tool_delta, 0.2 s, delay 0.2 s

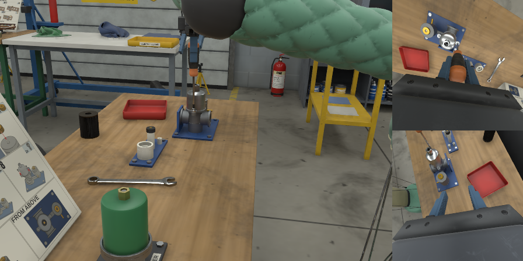R -18 241 1414, -19 75 -63, -96 0 29, 50. L -2 214 1147, 1 100 0, 0 0 -100, 29. Camera 467, 1 36 93, 100 -2 0

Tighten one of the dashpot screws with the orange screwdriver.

R500500500 L501498502499499606471
